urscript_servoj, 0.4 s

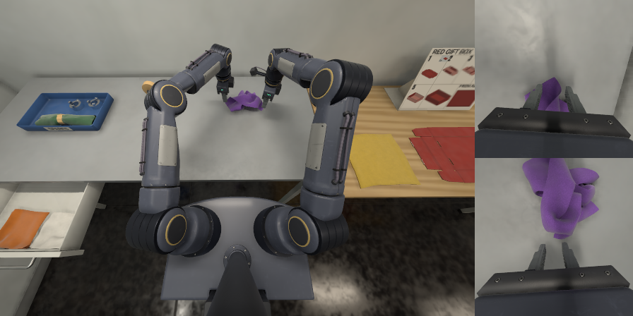R joints -11 54 -7 61 -11 63 -65, 634 -137 914, 9 9 -99, 97 -25 6, 32. L joints -7 71 26 37 -47 74 -72, 696 57 902, 17 -3 -99, 97 -15 17, 46. Torso joints 493. Base. Head 0 63. Camera 38 0 1487, 45 0 -89, 0 -100 0
servoj([-0.1951, 0.9394, -0.1249, 1.0581, -0.1901, 1.0972, -1.1310]) # right
rq_move(181) # right
servoj([-0.1253, 1.2440, 0.4481, 0.6480, -0.8161, 1.2912, -1.2556]) # left
rq_move(148) # left
set_torso([0.493])
set_base([0.000, 0.000, 0.0000])
set_head([-0.0017, 1.1001])

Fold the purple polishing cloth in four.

servoj([-0.2001, 1.0391, -0.1095, 0.8768, -0.2521, 1.2761, -1.3042]) # right
servoj([-0.1324, 1.2666, 0.4473, 0.6098, -0.8135, 1.3088, -1.2699]) # left
set_base([0.000, 0.000, -0.0004])
